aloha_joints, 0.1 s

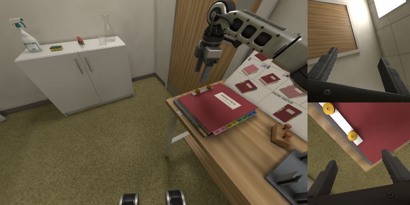R joints 90 36 -74 73 -95 106 130, 538 -237 164, 0 0 -100, -100 8 0, 76. L joints 85 117 -94 126 63 52 -65, 352 383 390, 65 -43 63, -58 25 77, 70. Torso joints 339. Base. Camera 121 -5 415, 71 -4 -71, -6 -100 0
[1.490, 2.046, -1.641, 2.197, 1.094, 0.905, -1.134, 0.64, 1.567, 0.635, -1.285, 1.271, -1.661, 1.843, 2.272, 0.69, 0.339, 0.000, 0.000, 0.000]

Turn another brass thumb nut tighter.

[1.489, 2.048, -1.637, 2.198, 1.093, 0.902, -1.132, 0.64, 1.639, 0.628, -1.356, 1.283, -1.590, 1.832, 2.305, 0.73, 0.338, 0.000, 0.000, 0.000]
